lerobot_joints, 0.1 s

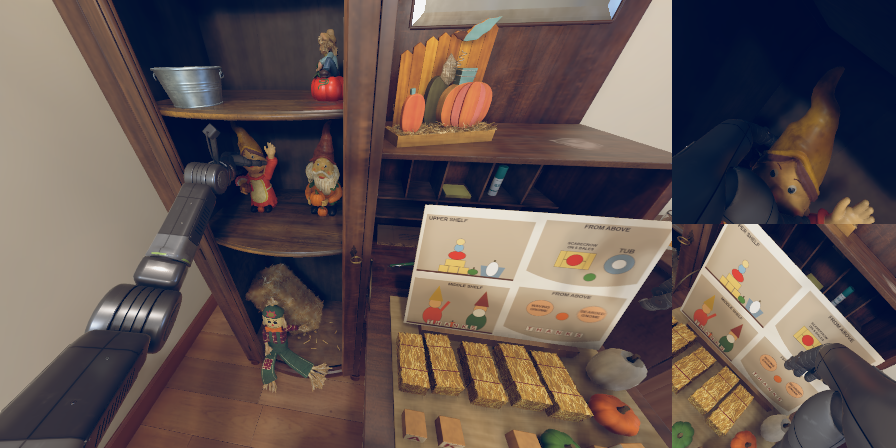R joints 105 106 -55 130 104 -86 20, 314 -398 286, 0 0 -100, 99 14 0, 96, tips 15 -12 123, 21 106 124, 4 106 125, -13 107 122, -28 104 102. L joints 77 22 -20 52 23 -37 87, 850 314 287, 79 -56 -26, -57 -82 0, 70, tips 15 -7 125, 20 -92 126, 4 -93 125, -13 -90 122, -28 -90 109. Torso joints 178. Base. Camera 172 5 541, 80 6 -59, 7 -100 -1
{"right_j1.pos": 104.9, "right_j2.pos": 106.2, "right_j3.pos": -54.8, "right_j4.pos": 130.0, "right_j5.pos": 103.5, "right_j6.pos": -85.9, "right_j7.pos": 19.9, "right_grip.pos": 100, "right_thumb_x.pos": 14.9, "right_thumb_y.pos": -12.1, "right_thumb_z.pos": 123.1, "right_index_x.pos": 21.1, "right_index_y.pos": 105.7, "right_index_z.pos": 124.2, "right_middle_x.pos": 4.0, "right_middle_y.pos": 106.3, "right_middle_z.pos": 125.3, "right_ring_x.pos": -12.5, "right_ring_y.pos": 106.7, "right_ring_z.pos": 121.6, "right_little_x.pos": -28.1, "right_little_y.pos": 104.4, "right_little_z.pos": 102.2, "left_j1.pos": 76.9, "left_j2.pos": 21.6, "left_j3.pos": -20.1, "left_j4.pos": 51.9, "left_j5.pos": 22.6, "left_j6.pos": -36.9, "left_j7.pos": 87.5, "left_grip.pos": 73, "left_thumb_x.pos": 14.5, "left_thumb_y.pos": -7.1, "left_thumb_z.pos": 124.6, "left_index_x.pos": 20.1, "left_index_y.pos": -92.0, "left_index_z.pos": 126.1, "left_middle_x.pos": 4.0, "left_middle_y.pos": -92.6, "left_middle_z.pos": 125.3, "left_ring_x.pos": -13.5, "left_ring_y.pos": -90.0, "left_ring_z.pos": 121.8, "left_little_x.pos": -27.6, "left_little_y.pos": -90.5, "left_little_z.pos": 108.8, "t1.pos": 177.6, "forward.pos": 0.0, "left.pos": 0.0, "turn_left.pos": 0.0}

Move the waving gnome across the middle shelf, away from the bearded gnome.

{"right_j1.pos": 104.9, "right_j2.pos": 106.1, "right_j3.pos": -54.9, "right_j4.pos": 130.0, "right_j5.pos": 103.5, "right_j6.pos": -85.9, "right_j7.pos": 19.9, "right_grip.pos": 100, "right_thumb_x.pos": 14.9, "right_thumb_y.pos": -12.0, "right_thumb_z.pos": 123.1, "right_index_x.pos": 21.1, "right_index_y.pos": 105.6, "right_index_z.pos": 124.3, "right_middle_x.pos": 3.9, "right_middle_y.pos": 106.3, "right_middle_z.pos": 125.3, "right_ring_x.pos": -12.6, "right_ring_y.pos": 106.7, "right_ring_z.pos": 121.6, "right_little_x.pos": -28.1, "right_little_y.pos": 104.3, "right_little_z.pos": 102.2, "left_j1.pos": 76.8, "left_j2.pos": 21.6, "left_j3.pos": -20.1, "left_j4.pos": 51.8, "left_j5.pos": 22.5, "left_j6.pos": -36.9, "left_j7.pos": 87.5, "left_grip.pos": 58, "left_thumb_x.pos": 15.3, "left_thumb_y.pos": -25.6, "left_thumb_z.pos": 123.1, "left_index_x.pos": 20.1, "left_index_y.pos": -85.0, "left_index_z.pos": 127.1, "left_middle_x.pos": 4.6, "left_middle_y.pos": -84.1, "left_middle_z.pos": 124.8, "left_ring_x.pos": -12.9, "left_ring_y.pos": -86.4, "left_ring_z.pos": 121.8, "left_little_x.pos": -27.6, "left_little_y.pos": -90.4, "left_little_z.pos": 109.1, "t1.pos": 177.6, "forward.pos": -0.2, "left.pos": 0.0, "turn_left.pos": 0.0}
